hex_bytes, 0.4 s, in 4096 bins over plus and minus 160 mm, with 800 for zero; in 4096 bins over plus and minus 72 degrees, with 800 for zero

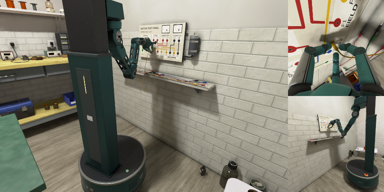R 63 117 1478, 37 58 73, -61 74 -28, 23, tips 0 -23 154, 16 9 152, -16 9 153. Base. Camera 1133, 0 37 93, 100 -1 0

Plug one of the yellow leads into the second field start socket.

7F782B81782681C820DE080084D7EA800800800800800800800800800
